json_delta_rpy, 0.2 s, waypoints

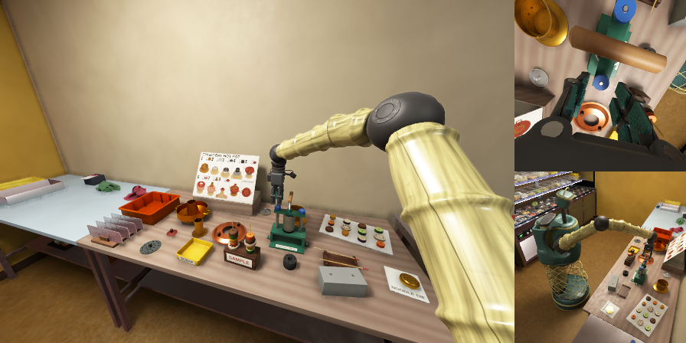R 899 -170 1045, 0 -1 -100, -93 36 -1, 46. Base. Camera 143 -8 1451, 94 -8 -32, -8 -100 0

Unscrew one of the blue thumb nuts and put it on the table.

{"arm": {"position": {"x": -2.5, "y": -4.5, "z": -35.3}, "rotation": {"roll": 0.0, "pitch": -0.1, "yaw": 0.9}}, "base": {"forward": 0.4, "left": 0.0, "turn_left": 0.1}}
